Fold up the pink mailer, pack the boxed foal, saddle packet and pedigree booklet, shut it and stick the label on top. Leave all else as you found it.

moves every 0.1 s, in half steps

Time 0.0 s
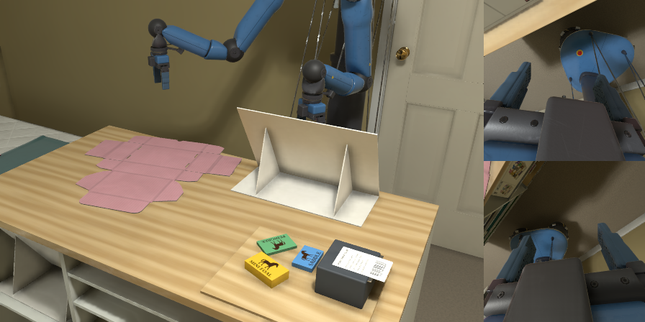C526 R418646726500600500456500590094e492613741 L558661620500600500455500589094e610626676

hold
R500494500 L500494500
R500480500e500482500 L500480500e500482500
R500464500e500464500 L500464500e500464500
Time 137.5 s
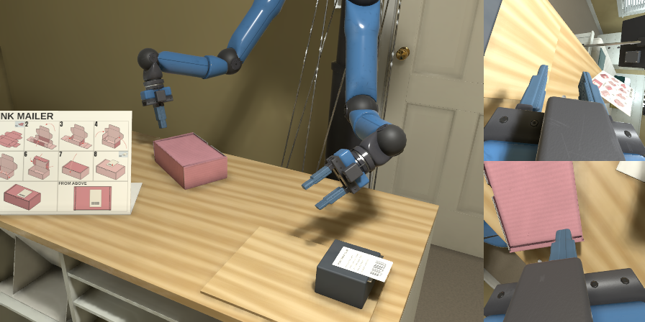C526 R433653625518594470415500448000e489610684 L542641484418548469444421527048e591622582

L585494424490502506500
L552496453494500502500
L516498485
hold
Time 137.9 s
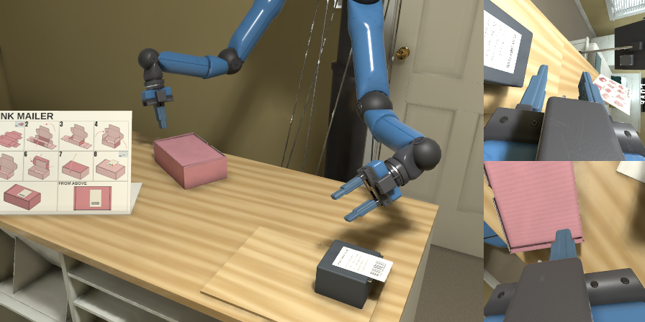C526 R433653624518594471415500448000e489610684 L554641473416543468447421531048e596616572

hold
hold
hold
hold
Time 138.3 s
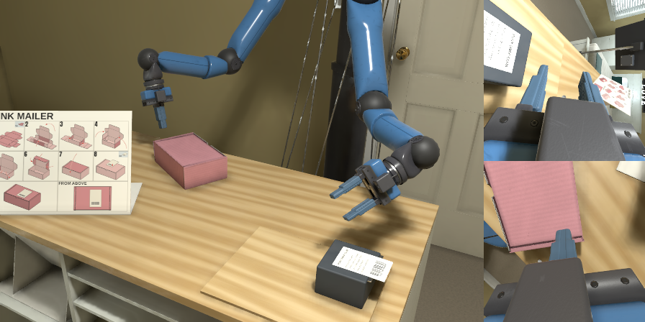C526 R433653625518594471415500448000e489610684 L553641474416544468447421531048e595616572

L500502500
hold
hold
L500498500
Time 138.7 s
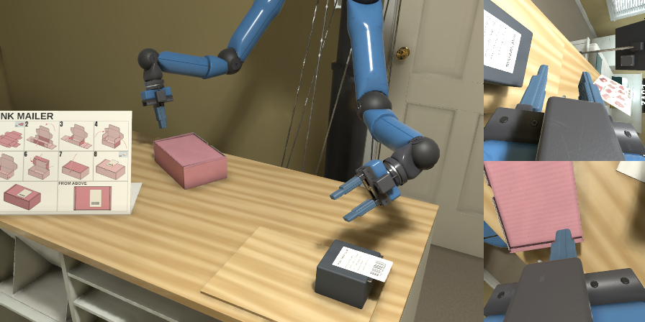C526 R433653625518594471415500448000e489610684 L553641473416544468447421531048e595616572

hold
B499502500
B495508500
B490516500
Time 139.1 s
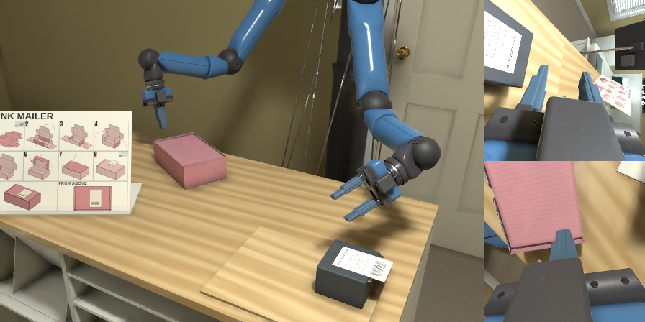C526 R434654624519594470415500448000e491610683 L554641473416544467447421531048e597616571

B485523500
B482529501
B479533501
B478535501
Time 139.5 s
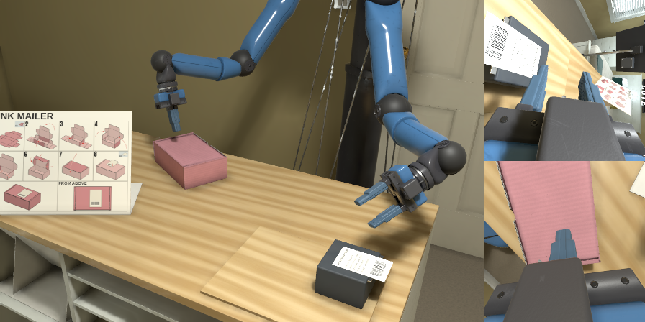C526 R448653617518594471415500447000e504610676 L568641466416544467447421531048e610616565

B478535501
B479533501
B482530500
B485524500
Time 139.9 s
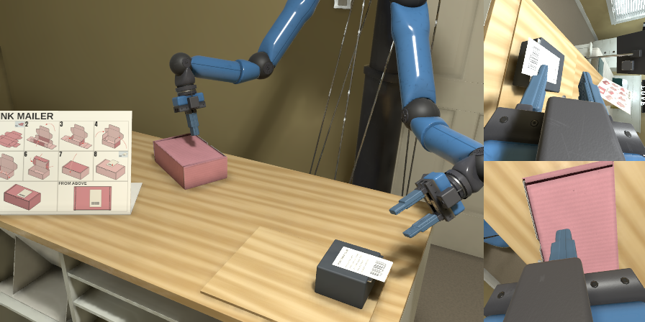C526 R463653608518594471415500447000e519610668 L584641457416544467447421531048e626616556

B490516501
B495508501
hold
hold
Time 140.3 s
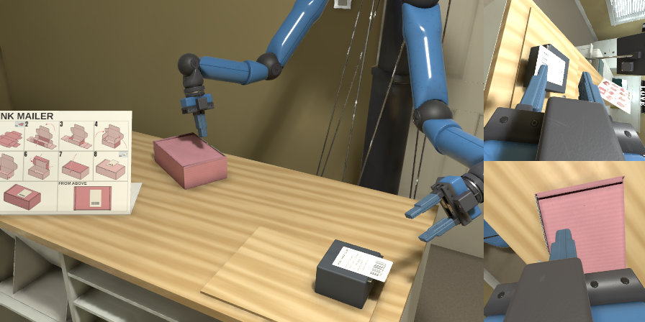C526 R468653605518594471415500447000e524610665 L590641454416543467447421531048e631616554

hold
hold
hold
hold
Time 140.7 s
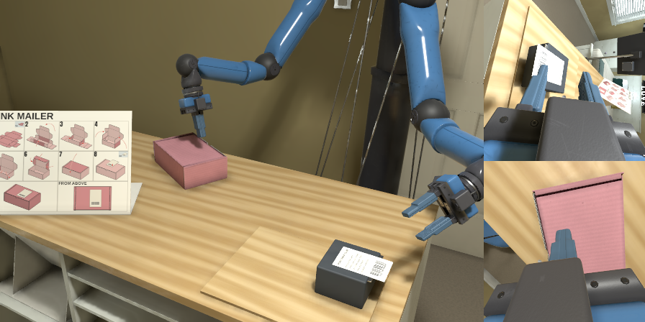C526 R468653605518594471415500447000e524610665 L589641455416544467447421531048e630616554

hold
hold
L497502503
L494524500
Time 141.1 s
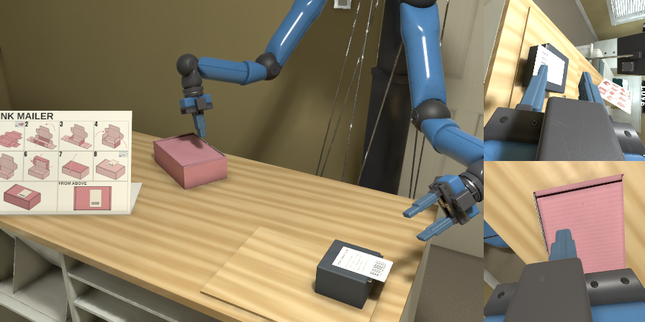C526 R468653605518594471415500447000e524610665 L589641455416544467447421531048e630616554

L492550497
L489560497
L486558496500498500500
L478552493
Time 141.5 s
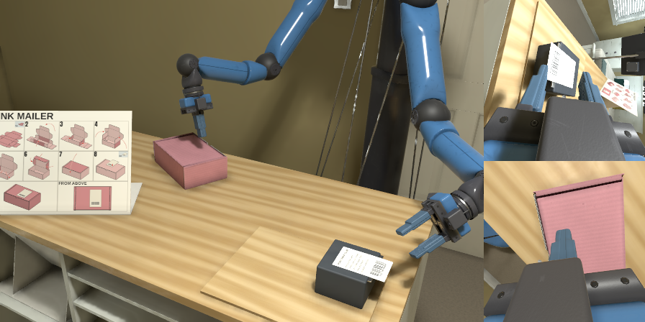C526 R468653605518594471415500447000e524610665 L586653454416543467447421531048e629616553

L468544488
L458534483
L457528482
L467518487
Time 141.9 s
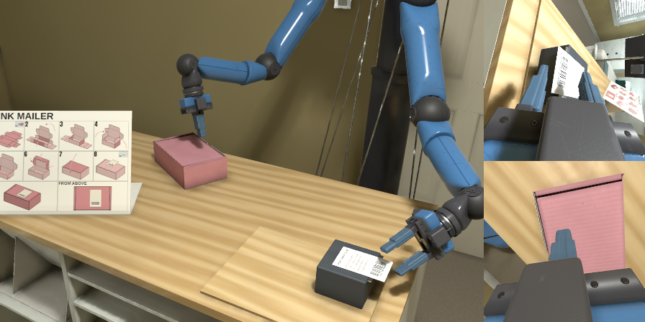C526 R468653605518594471415500447000e524610665 L577662451416543467447421531048e626611546

L481508490
L492504497
hold
hold
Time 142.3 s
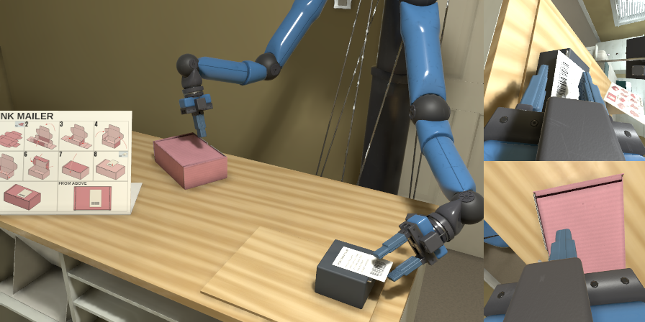C526 R468653605518594471415500447000e524610665 L575663450416544466447421531048e625610544

L501498501500500500460
L500500500500500500460
L500500500500500500460
L500498500500500500460
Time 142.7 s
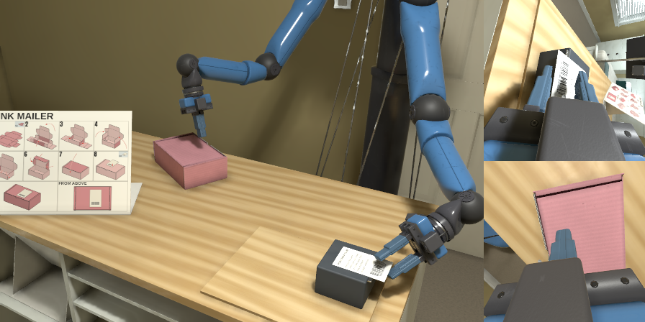C526 R468653605518594471415500447000e524610665 L575663450416544466447421531029e625610545

L501498501500500500471
hold
L494504505
hold
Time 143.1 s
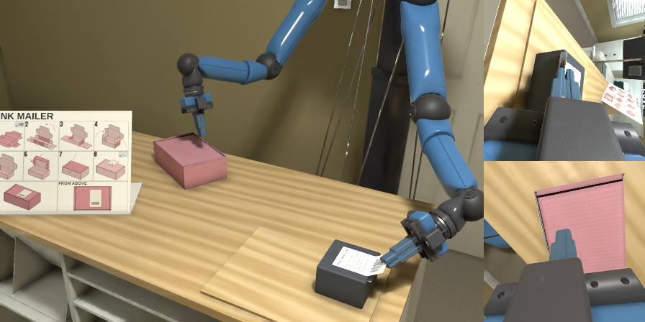C526 R468653606518594470415500447000e524610665 L575660450416542466448420531000e625609544

L499522501
L506516498
L513504494
L520480490
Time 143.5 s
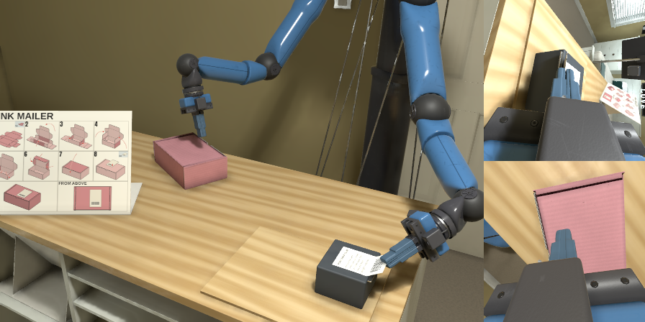C526 R468653606518594470415500447000e524610665 L575660450416542467448420530000e625610544

L526454485
L523440490
L511440498
L503442500
